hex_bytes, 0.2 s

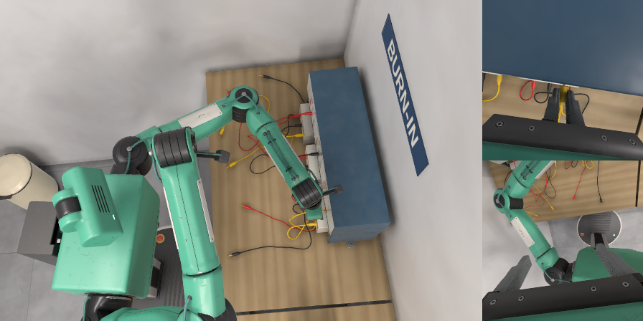R -194 961 403, -2 97 26, 6 26 -96, 110. L 154 1446 411, 24 97 1, 7 -1 -100, 11. Base. Camera 1611, -7 92 39, 100 8 0

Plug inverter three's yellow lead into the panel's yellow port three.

80080080080080080000087C804825800800800FFF800800800
